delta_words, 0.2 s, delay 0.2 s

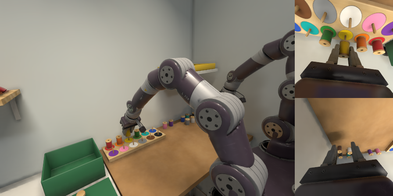R 414 312 781, -19 94 29, -82 1 -57, 44. L -137 368 696, -31 83 46, -83 0 -56, 31. Base. Camera 1246, -2 25 97, 100 7 0

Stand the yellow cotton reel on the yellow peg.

R right 0 L down 18 near 1 close 3 B500500500
